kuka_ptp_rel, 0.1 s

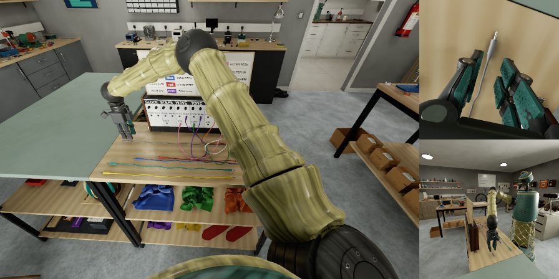R joints 114 15 36 67 -45 -62 -20, 940 -145 56, 0 -1 -100, 76 -65 0, 28. Torso joints 625. Base. Head -37 40. Camera 119 -51 623, 61 -46 -65, -60 -80 0

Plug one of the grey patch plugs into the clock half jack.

PTP_REL {A1 -0.11, A2 -0.05, A3 -0.03, A4 -0.12, A5 0.02, A6 0.02, A7 -0.05}
